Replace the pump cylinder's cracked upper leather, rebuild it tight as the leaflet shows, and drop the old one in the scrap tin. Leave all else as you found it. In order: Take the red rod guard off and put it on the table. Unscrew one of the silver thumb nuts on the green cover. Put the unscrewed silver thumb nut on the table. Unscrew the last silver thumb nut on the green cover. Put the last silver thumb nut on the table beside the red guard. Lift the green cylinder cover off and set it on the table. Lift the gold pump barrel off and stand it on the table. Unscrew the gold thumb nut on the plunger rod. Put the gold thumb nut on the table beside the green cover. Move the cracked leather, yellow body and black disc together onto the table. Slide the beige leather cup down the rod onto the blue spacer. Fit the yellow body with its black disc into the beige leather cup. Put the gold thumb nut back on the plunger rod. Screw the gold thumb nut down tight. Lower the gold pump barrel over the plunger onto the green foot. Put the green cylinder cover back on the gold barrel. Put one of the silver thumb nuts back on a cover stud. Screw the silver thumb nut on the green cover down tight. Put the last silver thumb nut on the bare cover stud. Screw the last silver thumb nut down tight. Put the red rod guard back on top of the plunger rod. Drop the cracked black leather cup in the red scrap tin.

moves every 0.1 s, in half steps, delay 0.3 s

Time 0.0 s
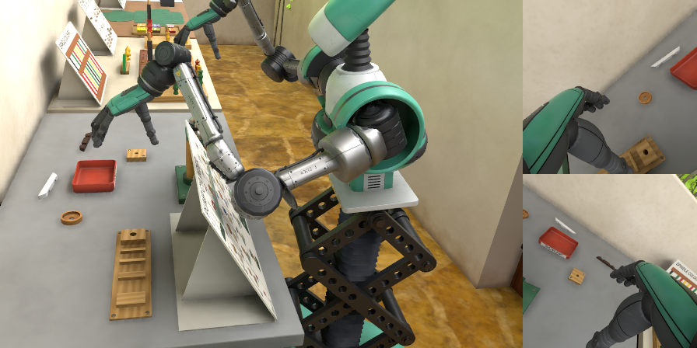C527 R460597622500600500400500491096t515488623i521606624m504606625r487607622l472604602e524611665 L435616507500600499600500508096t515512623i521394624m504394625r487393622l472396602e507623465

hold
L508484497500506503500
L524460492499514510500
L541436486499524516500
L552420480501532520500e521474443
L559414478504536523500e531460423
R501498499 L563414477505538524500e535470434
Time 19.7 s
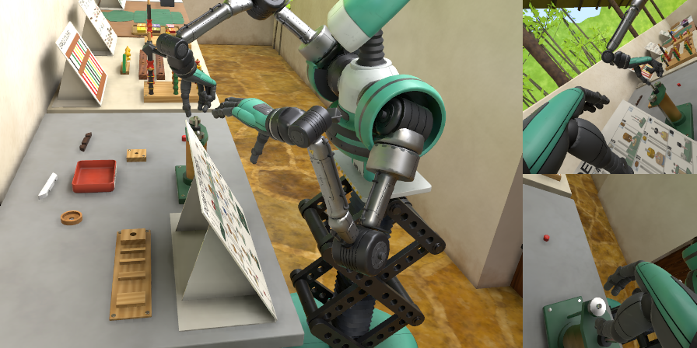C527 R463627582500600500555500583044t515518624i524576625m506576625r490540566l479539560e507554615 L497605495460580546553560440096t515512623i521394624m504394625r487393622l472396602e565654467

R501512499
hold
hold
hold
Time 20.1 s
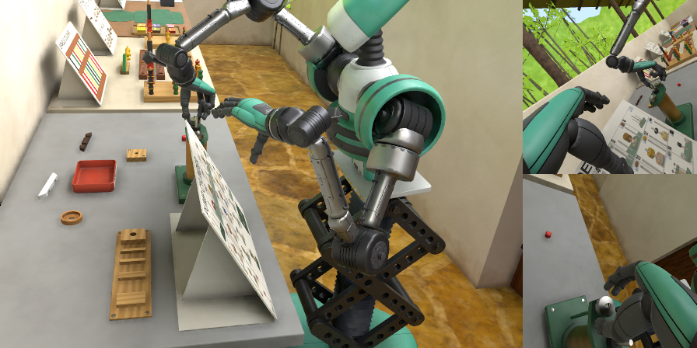C527 R463632583500600500555500584044t515518624i524576625m506576625r490540566l479539560e506554614 L497605495460580546553560440096t515512623i521394624m504394625r487393622l472396602e565654467

Rt500503500i500497500m500497500
Rt500508500i500492500m500492500
Rt501504500i500498500m500498500r500500499l500500499
Rt502518496i499492498m500492497r500500498l500500498
Rt500498500i500496500m500496500r500500499l500500499
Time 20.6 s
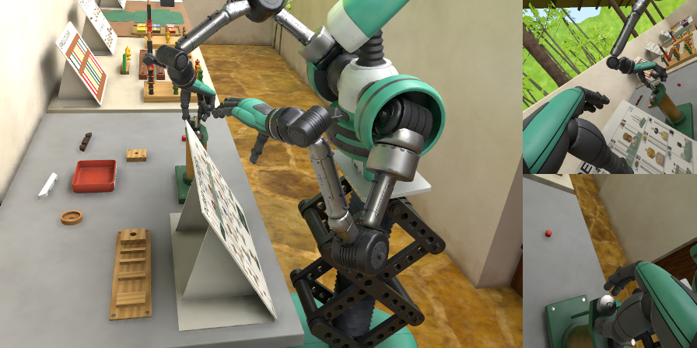C527 R463632583500600500555500584040t515519624i524575625m506574625r490540566l479539560e506554614 L497605495460580546553560440096t515512623i521394624m504394625r487393622l472396602e565654467

Rr500500501
Ri500498501m500503502r500500501
Rt501514497i499495499m500495498r500500499
Rt503533490i498487496m500486494r500500497l501501498
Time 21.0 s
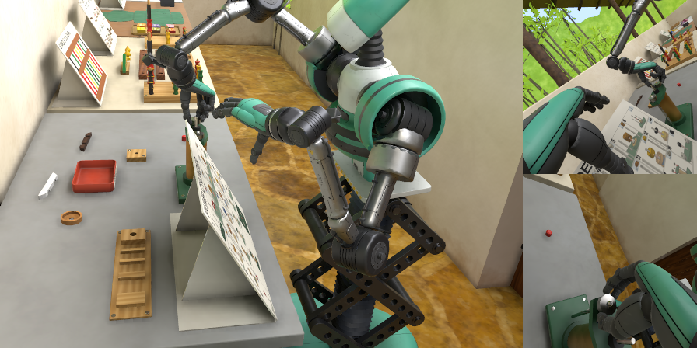C527 R463632582500600500555500584028t515524624i523567625m506567624r490540565l478539559e506554614 L497605495460580546553560440096t515512623i521394624m504394625r487393622l472396602e565654467

Rt506546479i498480492m499479490r500500497
R501498501500492500500r500500497l501501497
R503498503500454500500i497479492m499480491r500500497e502496521
R503498506499412501500t504539483i496481493m500482493r500500497l500500498
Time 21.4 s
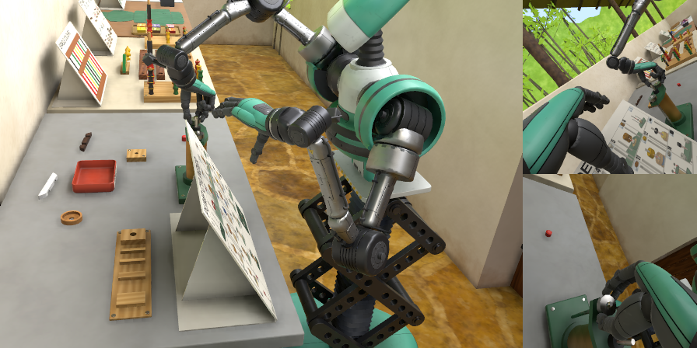C527 R463632583500600500555500584023t515526624i523564625m506565624r490540564l479540558e506554614 L497605495460580546553560440096t515512623i521394624m504394625r487393622l472396602e565654467

R503500506499392501500t502533487i497485495m501486495r500500497l500500498
R504500504499388501500t500527491i499489497m502491497l500500498e520484560
R502500504500386500500t497519494i500493498m502495498r500501497l500501498e507510589
R502500504500386500500t496513497i499496499m501497499l500501498e502532609
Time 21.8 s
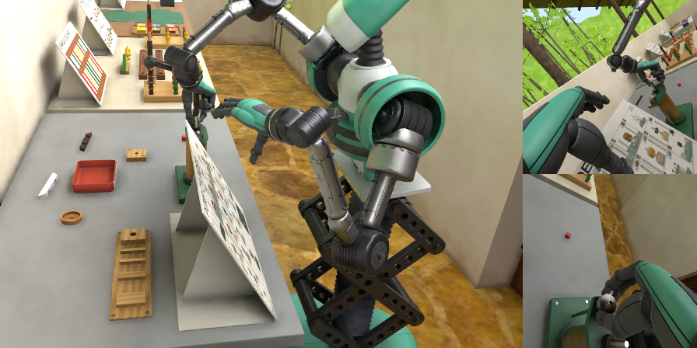C527 R463632582500600499514501599022t517526624i523564625m504563624r490540561l479540555e508551620 L497605495460580546553560440096t515512623i521394624m504394625r487393622l472396602e565654467

R502500504499388501500t495510497i499497499m500498499r500501498l500501498e508544617
R502500504497388503500t495507498i499498499m500499499r500501499
R502500504497386503500m500499500
R502500504500386503500t496513497i499495499m500496499r499501500e538568615
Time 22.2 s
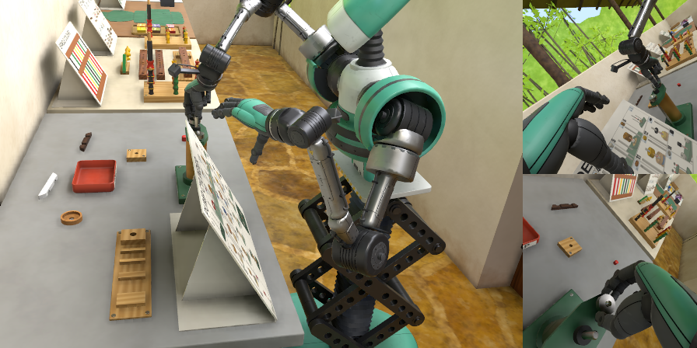C527 R463632582501600500436501577024t517525624i524565625m506564625r490541557l478541552e510556641 L497605495460580546553560440096t515512623i521394624m504394625r487393622l472396602e565655467

R503498506500386503500t498523493i498489497m500491497l500500501
R502500504499388501500t501533487i498482494m499484493
R502500504499396501500t501531488r500501500l501500500e542552564
R500498506497404500500t500529489i497483494m500485494r500501499
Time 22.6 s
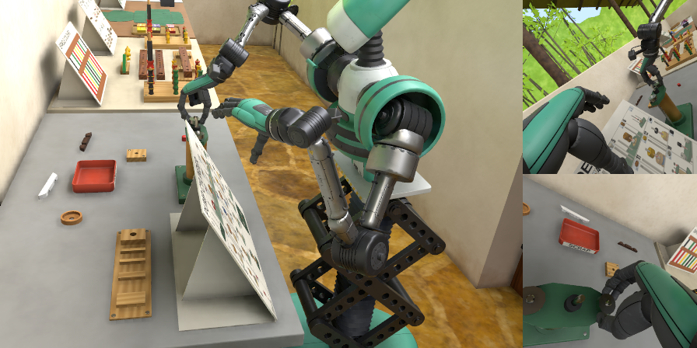C527 R464632582501600500400501503024t516527624i524566625m506566625r490542557l478541551e517569664 L497605495460580546553561440096t515512623i521394624m504394625r487393622l472396602e564655467

R499498504497408500500t500526491m501486495l500500499
R500498506497410500500t500522493i497487497m501488496e498542511
R500498506497416503500t499517495i498490497m500491497e486548503
R500498506496446502500t499512497i499492498m500492497
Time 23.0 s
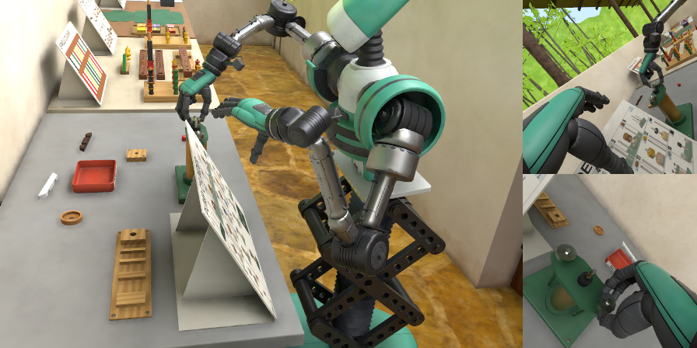C527 R464632582501600501425501434023t515528624i524566625m506566625r490543557l479542552e523578673 L497605495460580546553560440096t515512623i521394624m504394625r487393622l472396602e565654467

Rt499508498i499494498m500494498
Rt499505498i499495498m500495498
Rt499506499i498492498m500493498
Ri499493499m500494498
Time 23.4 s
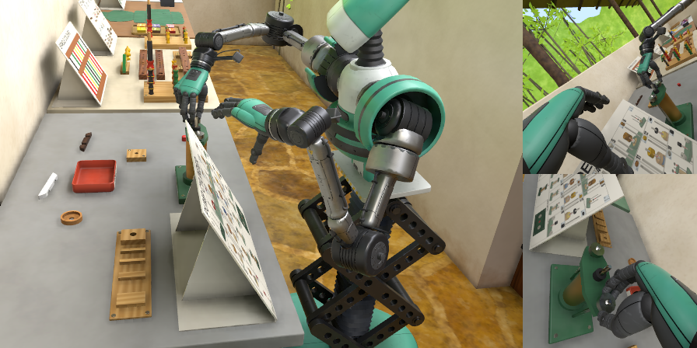C527 R463632582500600499464500407024t515528624i524568626m507567626r490543556l478542551e521584673 L497605495460580546553560440096t515512623i521394624m504394625r487393622l472396602e565654467

R501498501500502500500t500502500i500497500m500498500
R501500499501512501500t500500499i500501500m500501500
R501500499503544500500t500499500i500502500m500501500
R500500500501574499500t500499500i500503500m500502500
R500500500500590500500t500498500i500502500m500502500
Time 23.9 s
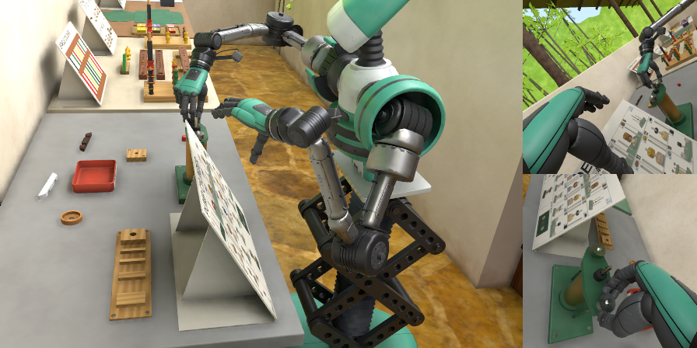C527 R463632582500600499463499407026t515527624i524568626m506568626r490543556l478542551e521584674 L497605495460580546553560440096t515512623i521394624m504394625r487393622l472396602e565654467

R500500500500596500500t501496500i500503500m500504500
R499498499500600500500
R499498499503604500500m500502499r500498504l500500503e457454446
R499500499503610500500i499500499m500500499r500499503l500499504
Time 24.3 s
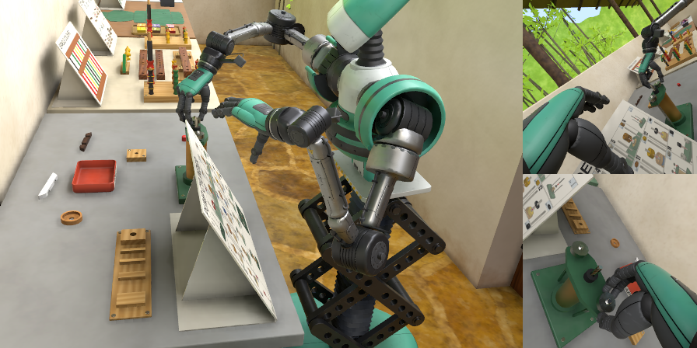C527 R464632583501600500420501440031t514525624i524571626m506570626r490543556l478542551e521581673 L497605495460580546553560440096t515512623i521394624m504394625r487393622l472396602e565654467

R499500499503612500500t500499500r500498507l501498506e443450411
R500498500503612500500
R501498501504612498500r500499505l501500502e450472401
R501500501503612497500r500500502l500500502e459480404
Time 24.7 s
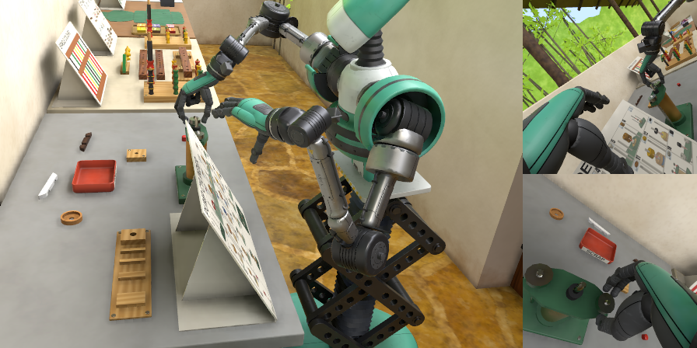C527 R463632582500600499401501515035t515522624i524573625m507573625r490541559l478541554e511572659 L497605495460580545553560440096t515512623i521394624m504394625r487393622l472396602e564654467

R501502499503610497500e476464403
R501502499503610497500e490454403
R503498500503612497500e496466414
R503498500500606497500l501500500e496482431
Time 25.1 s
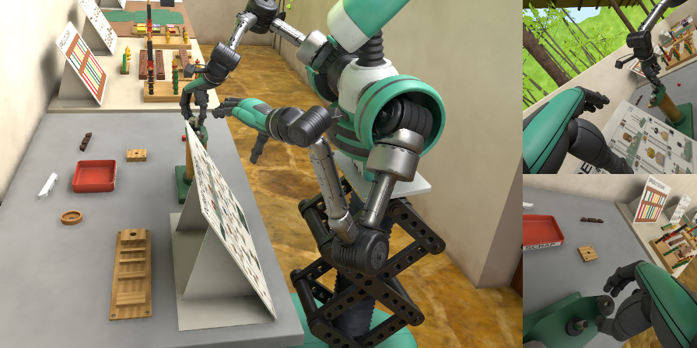C527 R463632583500600499445501583037t515521624i523573625m507573625r490540565l478540558e503566639 L497605495460580545553560440096t515512623i521394624m504394625r487393622l472396602e565654467

R501498499500590497500
R503498497501574496500e509474443
R504502498501562496500r500500501e530446421
R500494497499538501500e526458443
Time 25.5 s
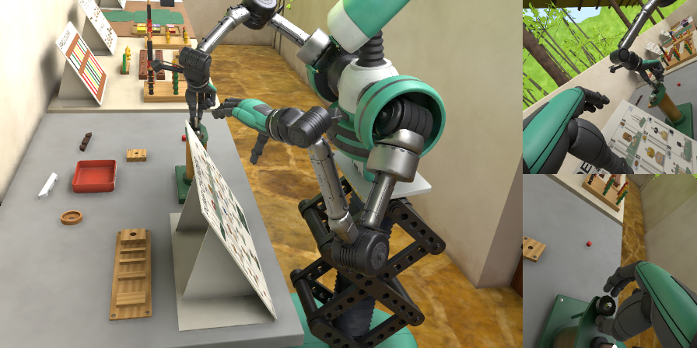C527 R463632583499600500521500598037t515521624i523573625m507573625r490540565l479540559e502561625 L497605495460580546553560440096t515512623i521394624m504394625r487393622l472396602e565654467

hold
hold
hold
R501500501500500500500
